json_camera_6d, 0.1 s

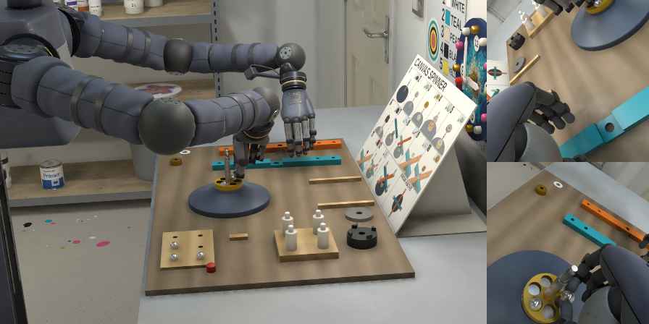R -12 31 1759, -13 93 34, -7 -35 93, 4, tips 18 33 106, 18 59 108, 7 45 64, -10 42 57, -22 41 52. L 119 -35 1950, 8 93 36, -2 -36 93, 40, tips 15 -19 124, 21 -74 126, 4 -74 125, -12 -75 122, -27 -77 109. Base. Camera 1569, -4 -93 -35
{"right": {"position": [-0.012, 0.031, 1.759], "rotation": [-0.988, -0.100, -0.115, -0.073, -0.352, 0.933], "gripper": 0.004, "thumb": [0.018, 0.033, 0.106], "index": [0.018, 0.059, 0.108], "middle": [0.007, 0.045, 0.064], "ring": [-0.010, 0.042, 0.057], "little": [-0.022, 0.041, 0.052]}, "left": {"position": [0.119, -0.035, 1.950], "rotation": [-0.996, 0.085, 0.016, -0.016, -0.357, 0.934], "gripper": 0.040, "thumb": [0.015, -0.019, 0.124], "index": [0.021, -0.074, 0.126], "middle": [0.004, -0.074, 0.125], "ring": [-0.012, -0.075, 0.122], "little": [-0.027, -0.077, 0.109]}, "base": [0.000, 0.000, 0.000]}

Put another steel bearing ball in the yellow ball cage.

{"right": {"position": [-0.012, 0.033, 1.758], "rotation": [-0.988, -0.099, -0.115, -0.074, -0.353, 0.933], "gripper": 0.000, "thumb": [0.018, 0.035, 0.105], "index": [0.019, 0.055, 0.106], "middle": [0.007, 0.045, 0.064], "ring": [-0.011, 0.042, 0.057], "little": [-0.021, 0.042, 0.052]}, "left": {"position": [0.119, -0.035, 1.950], "rotation": [-0.996, 0.085, 0.016, -0.016, -0.357, 0.934], "gripper": 0.040, "thumb": [0.015, -0.019, 0.124], "index": [0.021, -0.075, 0.126], "middle": [0.004, -0.075, 0.125], "ring": [-0.012, -0.075, 0.122], "little": [-0.027, -0.077, 0.109]}, "base": [0.000, 0.000, 0.000]}
